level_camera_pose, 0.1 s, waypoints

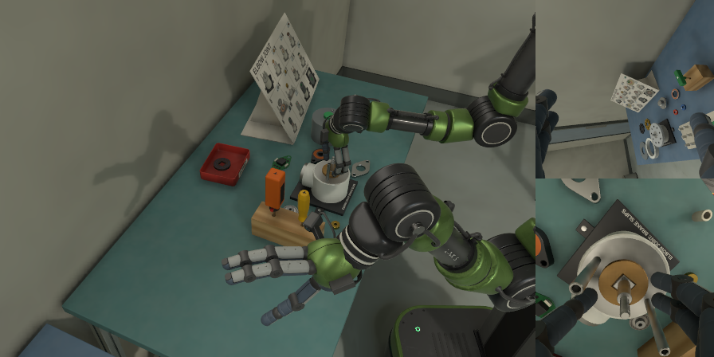R 190 945 1031, 0 100 -2, 39 -2 -92, 53, tips 0 -36 145, 12 34 146, -12 34 147. L -17 575 360, -92 32 -23, 31 95 8, 126, tips 0 75 145, 12 -74 147, -12 -74 147. Base. Camera 1888, 0 70 72, 100 0 0
R547736508500600498539498408053t500500500i500500500m500500500 L496644340408532477531595508126t500500500i500500500m500500500 B500500500

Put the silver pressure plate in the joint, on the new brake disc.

R548727508501600499539499408053t500501500i500501500 B501500500
